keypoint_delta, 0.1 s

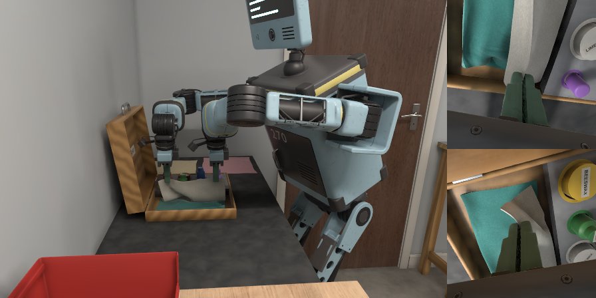R -201 424 1070, -1 99 11, -7 -11 99, 2. L -27 426 1082, -1 99 11, -7 -11 99, 2. Base. Camera 1332, 0 28 96, 100 0 0

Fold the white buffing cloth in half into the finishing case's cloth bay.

R502513484499499516500498507 L502512485499499505499499514 B500500500
